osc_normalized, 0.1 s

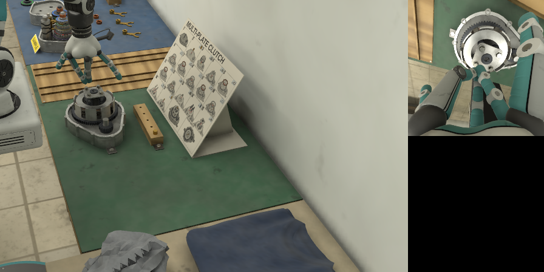R 350 273 965, 0 0 -100, -57 -82 0, 0, tips 0 -4 145, 99 -32 140, 10 -4 148, 2 6 149, -102 -33 138. Base. Camera 62 -1268 1859, 34 74 -58, 92 -38 6

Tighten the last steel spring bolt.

[0.000, 0.000, 0.000, 0.000, 0.000, 0.000, 0.10, 0.000, -0.231, 0.019, 0.031, -0.012, -0.024, 0.153, 0.217, 0.013, -0.149, 0.220, 0.012, -0.020, -0.001, -0.016, 0.000, 0.000, 0.000]
